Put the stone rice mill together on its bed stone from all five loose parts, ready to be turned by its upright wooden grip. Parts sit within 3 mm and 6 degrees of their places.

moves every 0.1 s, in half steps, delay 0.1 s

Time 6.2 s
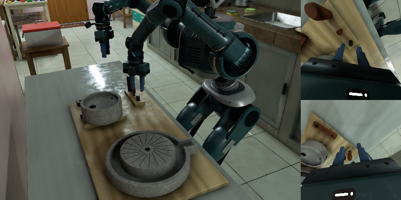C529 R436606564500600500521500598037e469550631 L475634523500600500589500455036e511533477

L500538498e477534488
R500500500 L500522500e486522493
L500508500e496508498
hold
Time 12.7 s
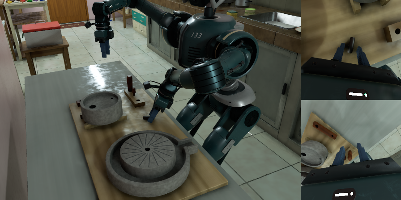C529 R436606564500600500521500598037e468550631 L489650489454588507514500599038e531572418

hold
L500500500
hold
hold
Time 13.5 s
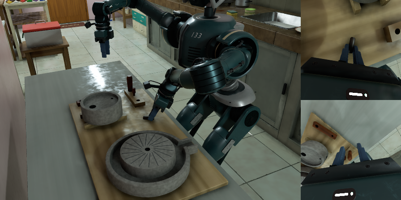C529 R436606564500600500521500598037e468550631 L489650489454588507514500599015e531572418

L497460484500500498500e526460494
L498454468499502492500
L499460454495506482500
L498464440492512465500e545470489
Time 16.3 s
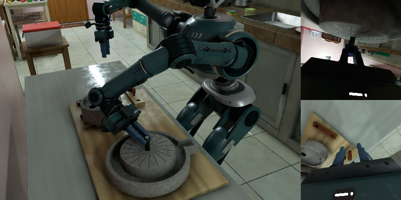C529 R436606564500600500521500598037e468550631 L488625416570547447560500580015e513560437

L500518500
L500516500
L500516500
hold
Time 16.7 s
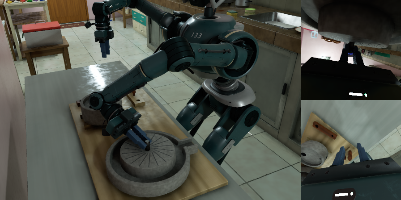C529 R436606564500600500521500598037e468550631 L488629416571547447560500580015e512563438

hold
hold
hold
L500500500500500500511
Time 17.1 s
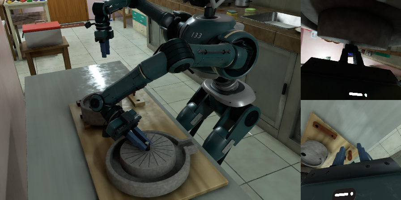C529 R436606564500600500521500598037e468550631 L488630416570547447560500580015e512563438

hold
L500500498
hold
hold
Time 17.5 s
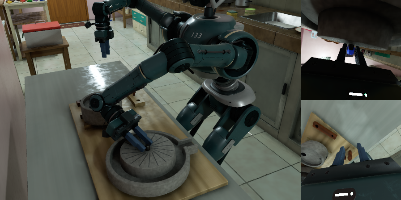C529 R436606564500600500521500598037e468550631 L488630416570547447560500580026e512563437

hold
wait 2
R506508474500506500500 L500478500
R514516445500512500500 L498454504
R521522421500516500500 L487450513
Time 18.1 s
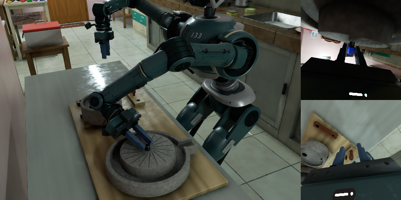C529 R437607560500600500524500597037e468550630 L488626416570547446560500580026e512562437

R524524407500520500500e473474422 L476462525502500500512e490480523
R525528399500522500500e474474410 L468478532506500506500
R525528399500522500500e476482406 L466490534511498517500
R525528397498520500500e478490404 L459498541517498523500
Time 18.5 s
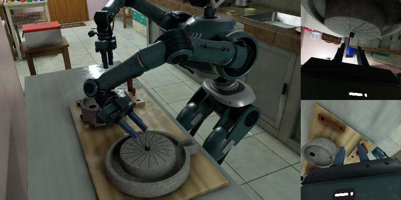C529 R442612540500600500538500593037e462545613 L483620421569551448560500580038e511558441

R525528397498522500500e484494401 L451502551520500527500
R524528401500522500500e490498401 L442504560522500527500
R524526407500520500500e494504407 L436504564522498527500
R519520425498514500500e499506428 L431506568522498529500
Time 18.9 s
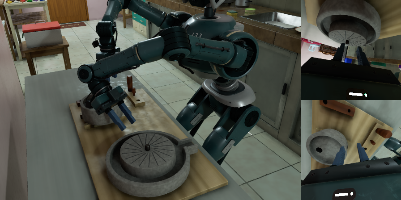C529 R447618518500600501552499585037e458543592 L471620433557571458560500580038e510556443

R513514449498510500500 L431506570522498529500
R506508472 L431504572522500529500
L431504572520500529500
R500500500 L429504572520498529500
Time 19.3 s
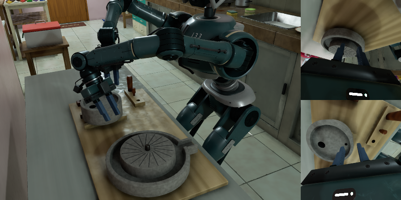C529 R449621508500600500558500582037e458544579 L456621448539587471559500580038e507558448

L429504572522498527500
L429502570522500527500
L429502570522500529500
L431502570520498529500
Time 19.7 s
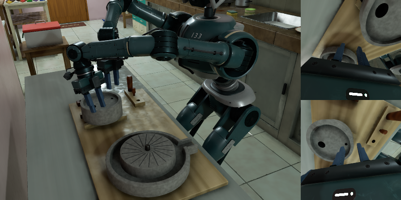C529 R449621508500600500557500582037e458544580 L441621463520597486559500581038e503560454

L438500564518498527500
L449500551515500521500
R500500500500502500500 L464500534511500515500
L481500519505500508500
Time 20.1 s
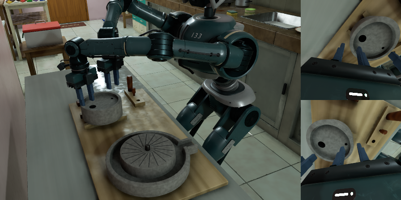C529 R449621508500600500557500582037e458544580 L428621476503600498558500581038e500563459

L494500506502500504500
hold
hold
R498516504 L502514498e498498500
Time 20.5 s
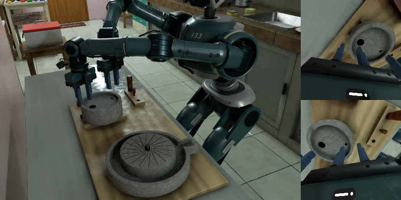C529 R449621508500600500558500581037e458544580 L427621477500600500558500581038e500564460

R497530508 L502528498
R498538506 L500534498
R498536504 L500534498
R500532502 L502530500
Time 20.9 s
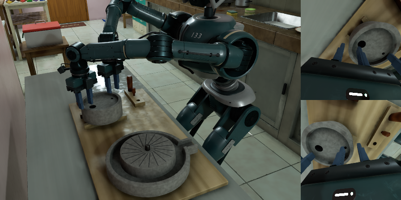C529 R449627509500600500558500581037e457546580 L427627477500600500558500581038e499565459

R500526500 L502524500
R500514500 L500514500
hold
R500500500
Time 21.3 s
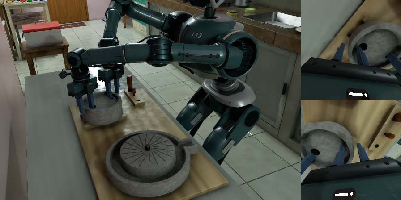C529 R449632510500600500558500581037e456549579 L427631477500600500558500581038e499567459

R500500500500500500463 L500500500500500500462
hold
hold
hold
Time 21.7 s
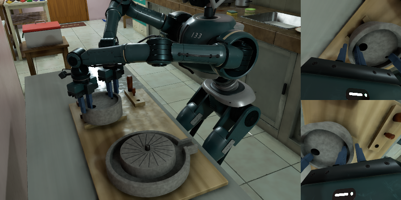C529 R449632510500600500558500581022e456549579 L427631477500600500558500581020e499567459

hold
hold
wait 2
R500480500 L500480498
R502460496 L502458496
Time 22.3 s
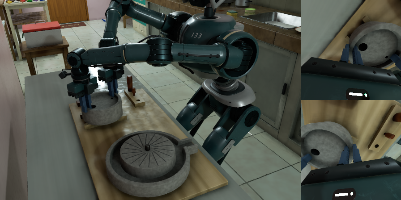C529 R449632510500600500558500581012e456549579 L427631477500600500558500582012e499567459

R509442487 L509440485
R516438477500498502500 L516434475500498502500
R511442479500488502500 L522440469500490502500
R503456484498478502500e509486493 L526452468500480500500
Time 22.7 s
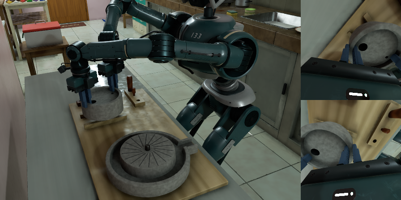C529 R450623506501600501557499582012e457546578 L429623473500600501556499583012e501563456

R501464484498470502500e505494490 L534458464498472500500
R503466478498466502500e503498484 L543462457498466500500
R506464470498464502500e506498476 L547458449500464502500
R508462464500464502500e508500470 L552458447500464502500
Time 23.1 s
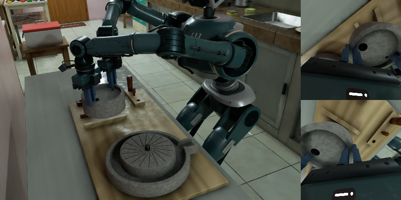C529 R450618502501600501537499593012e458545575 L437617465501600500536500593012e508556447

R509464458500462502500e508502464 L554460445500464500500
R511466457498462500500e509504460 L556462445500464500500
R511470453498462500500e511504459 L558464446498464500500
R513472451498462502500e513506455 L558466446498464502500
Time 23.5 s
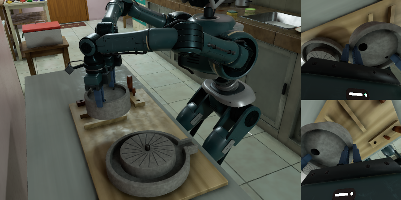C529 R451612493501600501510499599012e460546568 L448612453501600500510499599012e519550436

R511474449498462502500e515508451 L558470448500464502500
R511478449500462500500e517512449 L555474449500464500500
R511482449498462500500e517516449 L553476453498464500500
R511484451498464502500e521514449 L551480457498466500500
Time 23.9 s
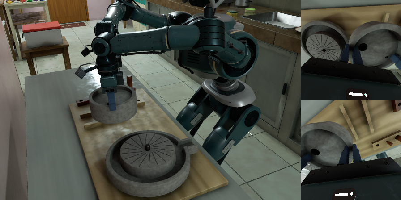C529 R453610481501600501484499599012e463549557 L461609442501600501483500599012e532547427

R511486455498468502500e523514453 L546482463500470502500e546510467
R511488461500472502500e521512457 L538484468500474502500e540512475
R508490470500478502500e518512467 L529486478500480500500
R507490480498484500500e514506477 L519484485498486500500
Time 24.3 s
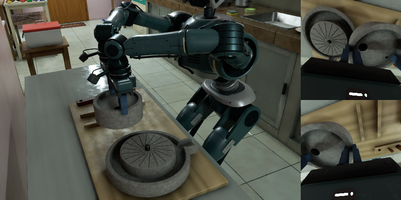C529 R455609471500600501463499593012e467553546 L470609434500600501463500593012e542548421

R505488492e509500489 L510484493498492500500
R504488500500494502500e504496496
Re502496500 L500484500500498502500
hold
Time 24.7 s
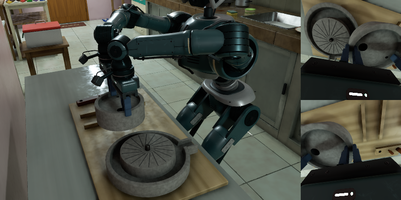C529 R455609469501600500459500591012e469555543 L472609433501600501459500591012e545548419

hold
B501505505
L498484502 B501512514
B502520524
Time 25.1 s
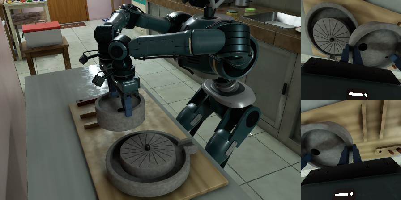C529 R456609467500600500458500591012e469555542 L473609431501600500458500591012e546548419

B502527531
L500484498 B503530535
R504488502 B502530535
B502526532
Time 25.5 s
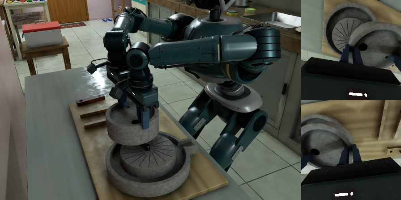C529 R467610446500600501450500586012e473555524 L488609412501600501449500586012e560548408

B502521525
B502513516
hold
hold
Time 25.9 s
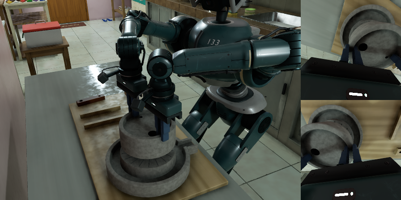C529 R477610432500600501444499583012e478555508 L500609400500600501444500583012e574548399

R500488506500500500500 L500488506 B500500500
R498498504 L500498504
R496508502 L498508504
R494510504498500500500 L495508508
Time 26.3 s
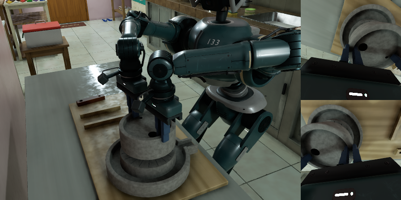C529 R476611433500600501444499583012e478556508 L500611400500600501443499582012e574549399

R496506506 L497506510
R500506502 L502506506
R502506500 L502506504500502500500
R500506500 L502506504
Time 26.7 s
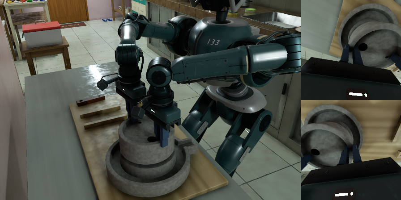C529 R475616433500600501443500582012e476558508 L499615401500600501443500582012e573550398

R500504502 L502504506
R502496502
L502492504
hold
hold
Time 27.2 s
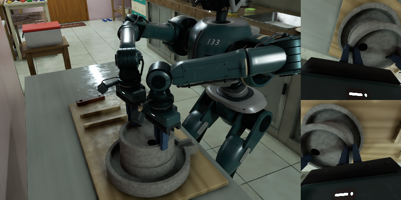C529 R475618433500600501443500582012e476559508 L499618401500600501443500582012e573551398

R502498502500500500511 L502498504500502500511
R502494502 L502494504
hold
L500500500
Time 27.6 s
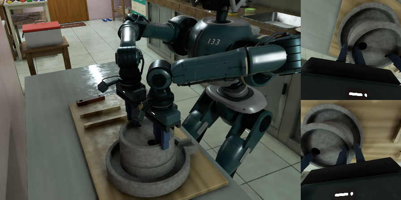C529 R476617433500600500443500582023e476559508 L499616401500600500443500582023e573551398

hold
hold
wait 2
R495480508 L504480498
R489464517500500500523 L510460495
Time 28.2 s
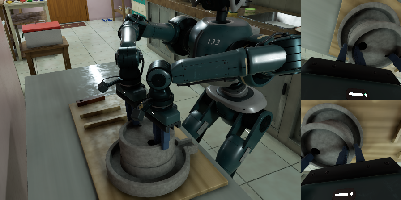C529 R476617433500600501443500582023e476559508 L499617401500600500443500582023e572551398

R478470537500502498500 L527458486
R466492554502502494500 L544468477
R453508571507502492500 L560476468e561514486
R449516583509502491500 L573476463e573522485
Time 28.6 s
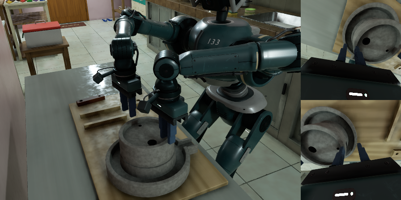C529 R471612441502600501444500583044e470556515 L504609398500600501443500582023e579550398

R446520589507502490500 L581478457
R444522591507502490500e455506575 L583480457
R444522589507502490500e463508572 L581484457
R446522587507502490500e467512570 L575486461
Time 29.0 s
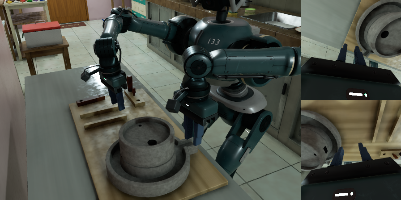C529 R459617460509599506445500584046e459556531 L521605390500600501443499582023e596555395

R444524589507502490500e471514570 L560488470
R444524589507502490500 L541492479
R444524589507502490500 L523496487
R444524589507502490500
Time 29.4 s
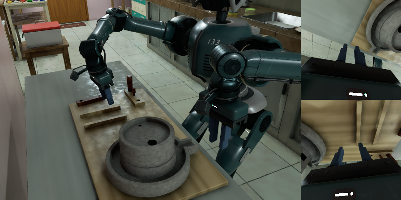C529 R447622479517598510447500585046e453560546 L534602383500600501444499583023e607560395

R444522589507502492500 L500500500498500500500
R444522587507502492500e493514554
R444524589507502490500e495514548
R444524589507502490500e495518544
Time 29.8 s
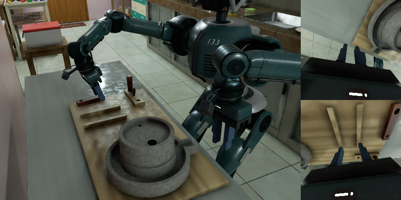C529 R435627498523596514448500585046e450564560 L536602382500600500443500582023e608561395

R444524589507502490500e496520538
R444524587507502490500e498518530
R449530583507502490500 L500500500
R453534575507502490500
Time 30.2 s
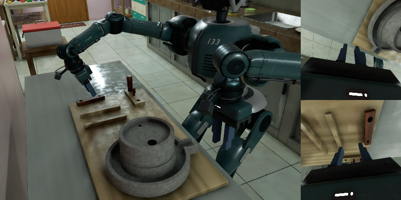C529 R423632518531593518449500586046e449568568 L535602382500600500443500582023e608561395

R464536556504502494500
R478532535502500496500
R489518513
R498506502502500500500
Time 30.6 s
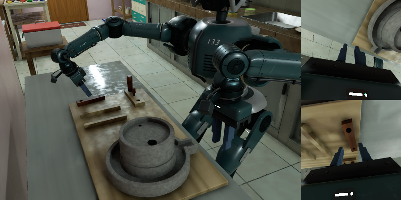C529 R416640530537591520450501587046e448573570 L535602382500600500443500582023e608561395

R500500498
hold
R500504500
R504520500
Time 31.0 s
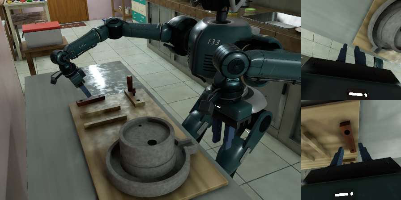C529 R415641531537591521450500587046e448574569 L535602382500600500443500582023e608561395

R506538502
R504544502
R500540500
R500524500
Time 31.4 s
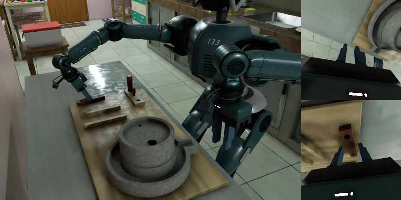C529 R416647531537591521450500587046e448577570 L535602382500600500443500582023e608561395

hold
R500500500
R500500500500500500460
R500500500500500500460
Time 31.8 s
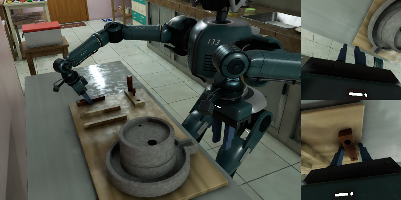C529 R416650531537591521450500587046e448578569 L535602382500600500443500582023e608561395

R500500500500500500460
R500500500500500500465
hold
hold
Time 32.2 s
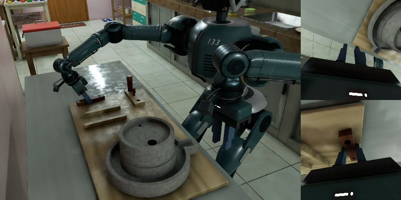C529 R416650531537591521450500587027e448578569 L535602382500600500443500582023e608561395

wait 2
R502478496
R509458491500502500500
R520456475500508500500
R533466460500518500500e502476498
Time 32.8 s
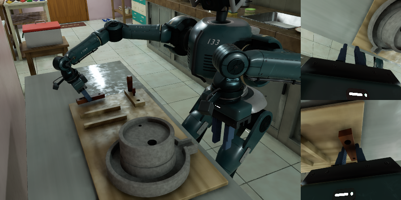C529 R417646530536591521451500587027e448576570 L535602382500600500443500582023e608561395

R546472439500540500500
R557474424500558498500
R561478418498562498500
R564478414498560500500
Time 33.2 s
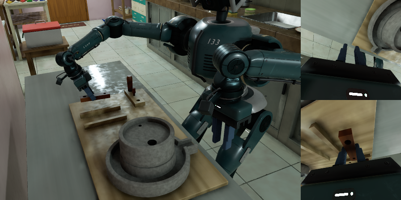C529 R426640518541591510476499597027e449572570 L535602382500600500443500582023e608561395

R564478414500558500500e504480500
R564480414500558498500e503478492
R562482416500558498500e503480490
R562482414498558498500e503480486
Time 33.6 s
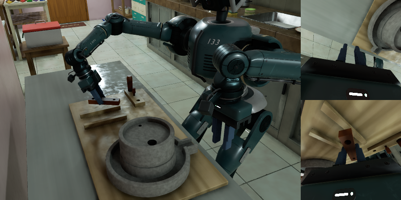C529 R440635499541591492520500598027e449569569 L535602382500600500443500582023e608561395

R560480414498556500500e503478480
R560480416500556500500e506470472
R560480416500556500500e508464464
R559482418500556498500e513460457
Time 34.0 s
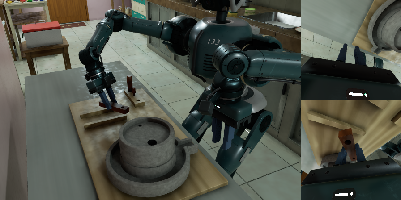C529 R453631480534591476558500581027e450563565 L535602382500600500443500582023e608561395

R555482419500554498500e517454449
R551484425500550500500
R542486441500542500500
R529490460498530500500
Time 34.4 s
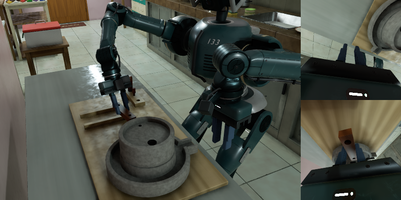C529 R465627463522591464585500552027e454554553 L535602382500600500443500582023e608561395

R513496481498516498500
R504498494
hold
hold
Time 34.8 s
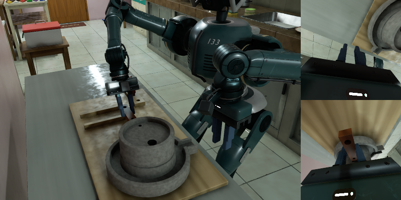C529 R469626457517590461592500540027e456550549 L535602382500600500443500582023e608561395

R503502492
R507504484502498502500
R509502481
R509500481
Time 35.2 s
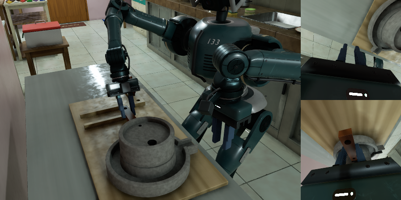C529 R470627455517591462591500541027e457550547 L535602382500600500443500582023e608561395

R509500479
R512500473500502500500
R514500469
R516502467
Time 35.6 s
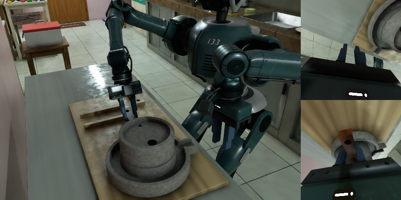C529 R472627450516591462592500540027e458550542 L535602382500600500443500582023e608561395

R516502467
R514500469500502500500
R512500477
R507500482
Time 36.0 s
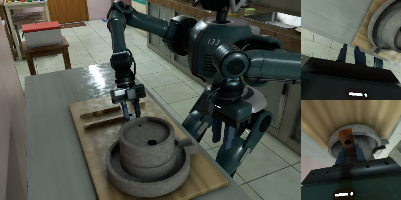C529 R475627443516591462592500539027e460551535 L535602382500600500443500582023e608561395

hold
hold
hold
R500500500500500500511
hold
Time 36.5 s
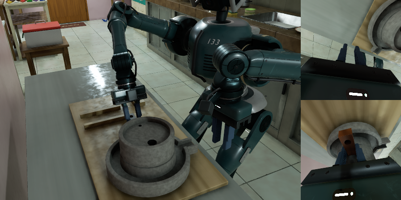C529 R476627441516591462592500539027e461551533 L535602382500600500443500582023e608561395

hold
hold
hold
hold
R500476502
